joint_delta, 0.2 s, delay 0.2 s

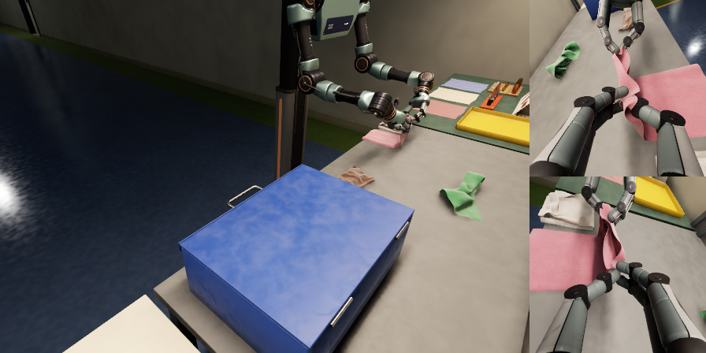R joints 12 1 80 53 -78 -15, 535 -68 924, 22 76 -61, 94 0 34, 0, tips 0 -5 145, 12 6 147, -12 4 148. L joints 13 1 75 59 -78 -19, 534 53 926, 19 -83 -53, -94 0 -34, 0, tips 0 15 142, 12 6 144, -12 5 144. Torso joints 849. Base. Camera 920 -1376 1458, -57 63 -54, 74 67 0

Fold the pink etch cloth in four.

R420506596513513479501t500530480i500474485m500474485 L412505611509512488500t500479489i500515489m500517489 B500500500
